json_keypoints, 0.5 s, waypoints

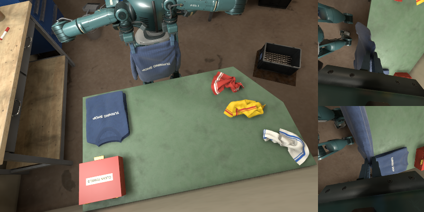R 300 -155 1147, 18 0 -98, 98 -2 18, 7. L 295 64 1143, 18 1 -98, 98 -1 18, 7. Base. Camera 952 -76 1843, -39 0 -92, 18 98 -8
{"right": {"points": [278.8, -154.9, 1265.3, 286.9, -154.8, 1144.8, 313.5, -155.3, 1149.7]}, "left": {"points": [273.2, 62.6, 1261.3, 308.2, 63.7, 1145.7, 281.7, 64.1, 1140.9]}, "base": [0.0, 0.0, 0.000]}

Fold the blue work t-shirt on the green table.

{"right": {"points": [296.1, -155.7, 1206.5, 294.5, -155.0, 1085.8, 320.9, -155.5, 1088.3]}, "left": {"points": [290.6, 62.9, 1202.7, 315.2, 63.5, 1084.5, 289.2, 63.9, 1082.0]}, "base": [0.0, 0.1, 0.000]}
